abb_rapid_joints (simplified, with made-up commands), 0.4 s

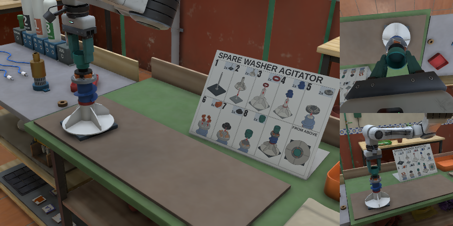R joints 31 67 -104 132 63 -96 96, 662 201 255, 0 1 -100, -11 99 1, 51. Torso joints 616. Base. Camera 39 -763 635, 64 62 -46, 69 -72 1
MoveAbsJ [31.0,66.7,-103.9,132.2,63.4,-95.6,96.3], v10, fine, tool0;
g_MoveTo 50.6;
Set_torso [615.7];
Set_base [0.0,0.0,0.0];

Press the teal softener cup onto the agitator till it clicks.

MoveAbsJ [31.0,65.8,-105.6,131.0,61.7,-95.0,95.9], v30, fine, tool0;
g_MoveTo 40.8;
